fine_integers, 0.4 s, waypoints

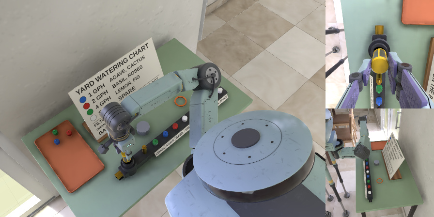R 485 123 174, 0 0 -100, 100 0 0, 29. Base. Camera 71 308 1160, 40 -35 -85, -66 -75 0
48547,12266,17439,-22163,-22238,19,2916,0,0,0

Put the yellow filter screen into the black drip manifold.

48418,12231,17073,-22154,-22234,15,2444,1,5,2
